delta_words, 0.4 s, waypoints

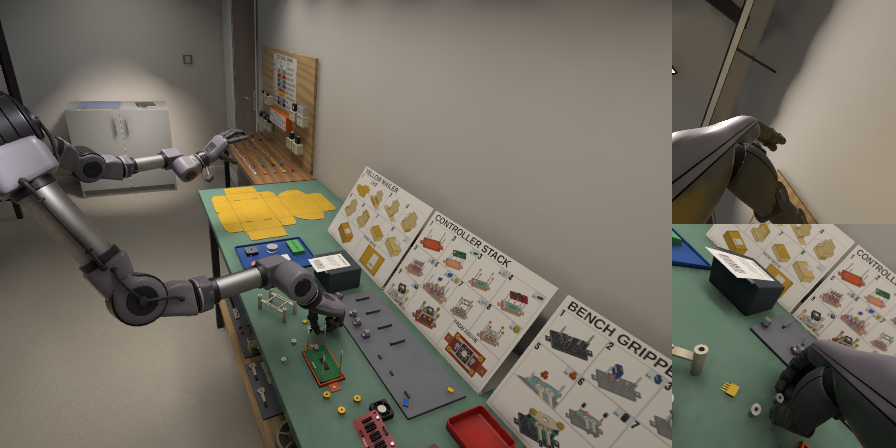R 18 710 813, 0 100 0, 81 0 59, 18, tips 15 30 124, 22 64 125, 5 63 125, -11 40 66, -27 38 59. L -342 438 1495, 62 23 75, -35 94 0, 96, tips 15 12 123, 26 -105 124, 5 -106 125, -16 -106 122, -40 -102 103. Base. Camera 727, 3 44 90, 100 -7 0

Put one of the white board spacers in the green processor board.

R down 2 tipaway 0 close 14t500506500i499490500m500492500r500501500l500500500 Lt500500500i500500500m500500500 B500500500
